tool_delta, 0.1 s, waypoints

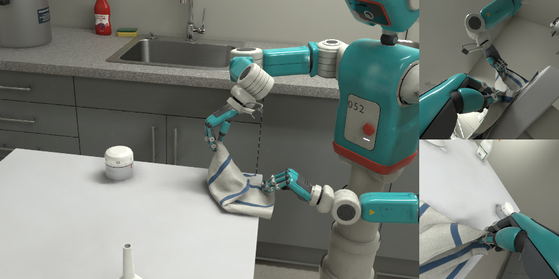R 33 447 894, -1 99 -15, -98 -3 -18, 0, tips 10 27 83, 13 36 83, 1 33 84, -8 28 80, -18 30 72. L 144 507 844, -88 41 24, 39 91 -10, 0, tips 13 -27 83, 16 -34 83, 3 -27 83, -8 -29 81, -18 -30 72. Camera 1452, 2 43 90, 100 -4 0

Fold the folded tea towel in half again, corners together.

R497520501499500505500t502522492i500489496m502494497r500500500l500501500 L501501501499501500500t499482492i497511495m500502498r500500500l500498500
